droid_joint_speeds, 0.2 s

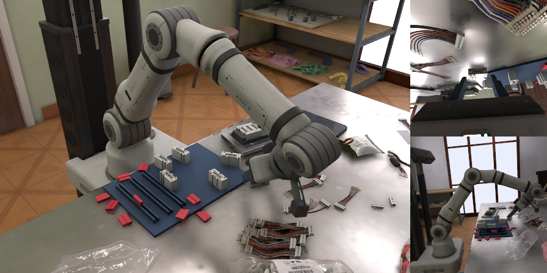R joints 5 31 81 17 108 -159, 518 18 783, -61 33 -72, -46 -89 -1, 54. Torso joints 158. Camera 871 -530 1271, -58 62 -52, 72 69 1

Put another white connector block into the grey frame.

[0.01, 0.02, -0.02, 0.00, 0.00, -0.01, 0.51, 0.000]
